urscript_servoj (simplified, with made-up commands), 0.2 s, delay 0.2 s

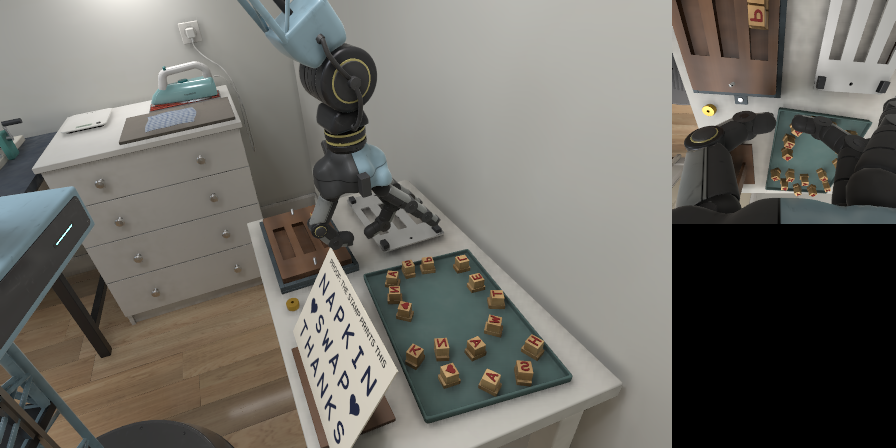R joints -11 33 7 116 -6 30 6, 625 165 77, 2 2 -100, 97 25 3, 19, tips 0 -22 158, 30 125 157, 0 20 160, -30 124 157. Torso joints 487. Base. Camera 583 -401 502, 1 82 -57, 99 -9 -12
servoj([-0.1848, 0.5684, 0.1146, 2.0286, -0.0975, 0.5199, 0.1110])
rq_move(223)
set_thumb([0.000, -0.022, 0.158])
set_index([0.030, 0.125, 0.157])
set_middle([0.000, 0.020, 0.160])
set_ring([-0.030, 0.124, 0.157])
set_torso([0.487])
set_base([0.000, 0.000, 0.0000])

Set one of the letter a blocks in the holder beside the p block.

servoj([0.0030, 0.6222, 0.1285, 1.9186, -0.1076, 0.5792, -0.0854])
rq_move(224)
set_thumb([0.000, -0.023, 0.158])
set_base([0.000, 0.000, -0.0003])
